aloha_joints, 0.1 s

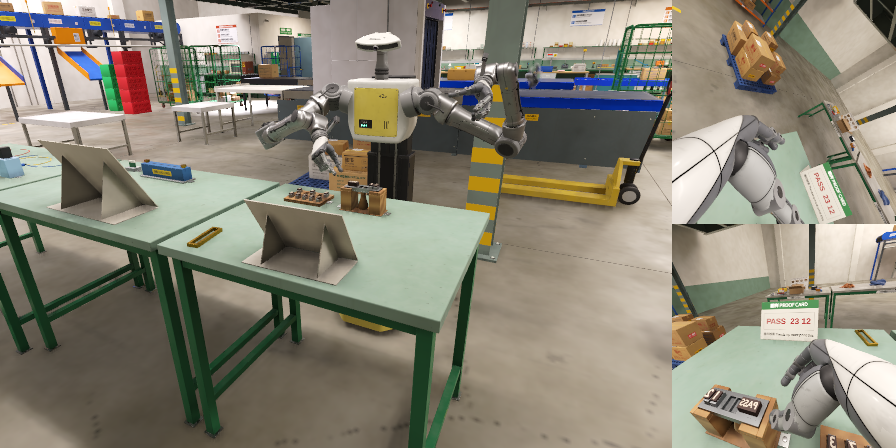R joints 55 38 -43 107 -133 64 -98, 612 48 145, 1 64 -77, 100 -1 0, 22, tips 14 24 134, 17 78 135, 6 46 80, -11 43 71. L joints -2 63 56 126 -105 86 -65, 461 456 387, 78 -59 -21, -47 -77 42, 104, tips 9 10 133, 25 -112 135, 6 -113 135, -11 -113 131. Torso joints 706. Base. Camera 1902 718 540, -82 -43 -39, -46 89 -2
[-0.031, 1.098, 0.982, 2.200, -1.835, 1.495, -1.128, 1.00, 0.009, 0.010, 0.133, 0.025, -0.112, 0.135, 0.006, -0.113, 0.135, -0.011, -0.113, 0.131, 0.967, 0.666, -0.750, 1.870, -2.323, 1.116, -1.702, 0.21, 0.014, 0.024, 0.134, 0.017, 0.078, 0.135, 0.006, 0.046, 0.080, -0.011, 0.043, 0.071, 0.706, 0.000, 0.000, 0.000]

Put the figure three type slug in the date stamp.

[-0.031, 1.099, 0.982, 2.200, -1.836, 1.495, -1.127, 1.00, 0.009, 0.010, 0.133, 0.025, -0.112, 0.135, 0.006, -0.113, 0.135, -0.011, -0.113, 0.131, 0.866, 0.751, -0.730, 1.881, -2.287, 1.020, -1.780, 0.21, 0.014, 0.025, 0.134, 0.017, 0.078, 0.135, 0.006, 0.047, 0.080, -0.011, 0.043, 0.071, 0.705, 0.000, 0.000, 0.000]
